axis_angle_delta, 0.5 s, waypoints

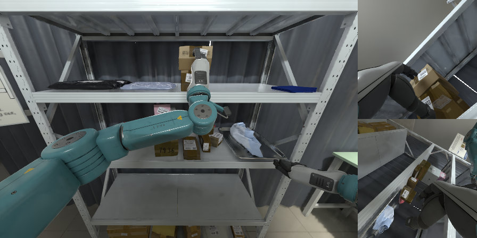R 486 -398 112, 93 -25 -26, 26 97 0, 32, tips 15 14 125, 15 79 125, 7 43 74. L 607 -65 428, 100 4 3, 3 1 -100, 96, tips 16 8 124, 21 -103 125, 4 -103 125. Base. Head 0 22. Camera 137 0 428, 93 0 -37, 0 -100 0

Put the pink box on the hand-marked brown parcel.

right position: 0.0 0.0 0.0; gripper: 3.2; thumb: 0.0 0.0 0.0; index: 0.0 0.0 0.0; middle: 0.0 0.0 0.0
left position: -4.3 4.4 -8.5; rotation: 0.95 0.22 0.23 35.9; thumb: -0.1 0.1 0.0; index: 0.0 0.0 0.0; middle: 0.0 0.0 0.1
base: 0.0 0.0 0.0
